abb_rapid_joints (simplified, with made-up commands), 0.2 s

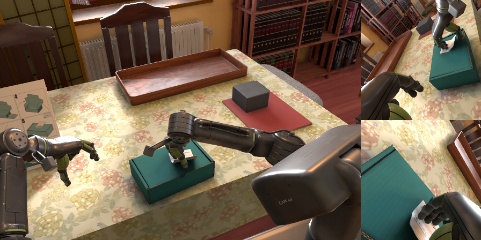R joints 82 -3 -67 74 41 -104 49, 542 56 842, -7 -26 -96, 99 13 -11, 45, tips 16 22 124, 20 82 125, 4 83 125, -12 88 122, -28 90 109. L joints 83 61 -54 74 111 -83 -42, 533 350 929, 9 -15 -98, -54 82 -17, 85, tips 15 3 124, 24 -97 126, 6 -96 126, -10 -40 66, -22 -39 59. Torso joints 229. Base. Camera -175 294 1544, 77 -26 -58, -35 -93 -5
T_ROB_R: MoveAbsJ [82.4,-3.1,-67.5,73.8,40.9,-104.1,49.3], v10, fine, tool0;
T_ROB_R: g_MoveTo 45.4;
T_ROB_R: Set_thumb [15.8,22.3,123.6];
T_ROB_R: Set_index [19.6,82.1,124.9];
T_ROB_R: Set_middle [3.8,83.2,124.6];
T_ROB_R: Set_ring [-12.2,87.6,121.8];
T_ROB_R: Set_little [-27.8,90.0,108.9];
T_ROB_L: MoveAbsJ [82.7,61.4,-54.4,73.8,110.9,-82.8,-42.1], v10, fine, tool0;
T_ROB_L: g_MoveTo 84.6;
T_ROB_L: Set_thumb [14.8,2.9,124.5];
T_ROB_L: Set_index [23.7,-97.1,125.8];
T_ROB_L: Set_middle [6.2,-96.3,125.9];
T_ROB_L: Set_ring [-9.6,-40.3,65.9];
T_ROB_L: Set_little [-21.5,-39.5,59.3];
Set_torso [228.5];
Set_base [0.0,0.0,0.0];

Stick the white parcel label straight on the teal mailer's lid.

T_ROB_R: MoveAbsJ [82.7,-2.9,-69.1,74.0,42.0,-104.0,50.1], v40, fine, tool0;
T_ROB_R: g_MoveTo 56.5;
T_ROB_R: Set_thumb [14.8,12.3,124.6];
T_ROB_R: Set_index [20.6,83.2,126.0];
T_ROB_R: Set_middle [3.8,86.2,125.6];
T_ROB_R: Set_ring [-12.2,87.8,121.8];
T_ROB_R: Set_little [-27.5,89.3,108.8];
T_ROB_L: MoveAbsJ [82.7,61.3,-54.5,73.7,110.9,-82.9,-42.2], v10, fine, tool0;
T_ROB_L: Set_thumb [14.8,3.0,124.4];
T_ROB_L: Set_index [23.7,-96.5,125.8];
T_ROB_L: Set_middle [6.2,-96.5,125.9];
T_ROB_L: Set_little [-21.3,-39.5,59.1];
